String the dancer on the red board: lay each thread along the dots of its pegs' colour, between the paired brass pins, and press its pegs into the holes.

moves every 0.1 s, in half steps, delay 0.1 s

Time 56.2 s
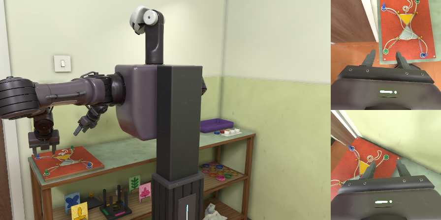C511 R382600595439576524537500593060e498564595 L371600512473583549588500548060e408525407

R513482493499500497500 L501480498
R506494497
hold
hold
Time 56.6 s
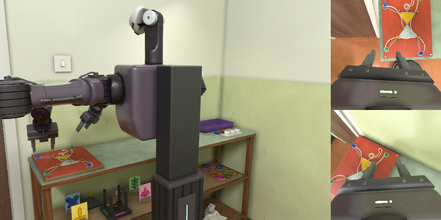C511 R385596594441577523537500593060e498563595 L371596511476587544587500549060e404525409

L502500501
hold
L502500501
hold
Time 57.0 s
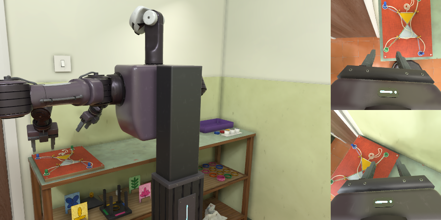C511 R385596594441578523537500593060e497563595 L371596512476587544587500549060e404525409

hold
hold
hold
hold
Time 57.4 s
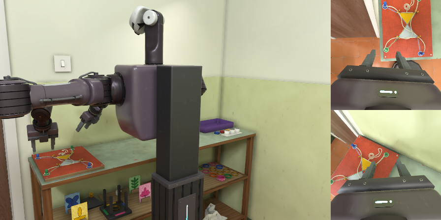C511 R385596594441578523537500593060e497563595 L371596512476587544587500549060e403525409

hold
hold
hold
hold
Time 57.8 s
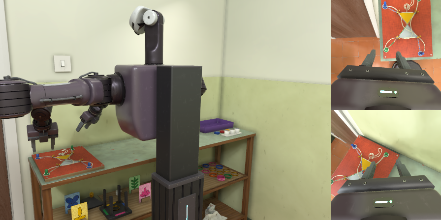C511 R385596594441578523537500593060e497563595 L371596512476587544587500549060e404525409

done
